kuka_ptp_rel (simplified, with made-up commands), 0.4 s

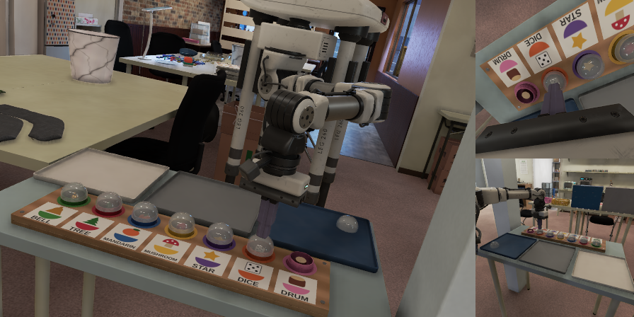R joints -62 96 92 80 -96 -88 -18, 791 226 69, 1 1 -100, 0 -100 -1, 0. Torso joints 512. Base. Camera 1406 417 411, -87 -38 -32, -45 88 17

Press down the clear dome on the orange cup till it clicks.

PTP_REL {A1 -0.21, A2 2.04, A3 -0.38, A4 0.20, A5 -1.95, A6 -0.71, A7 0.04}
GRIP(0.3)
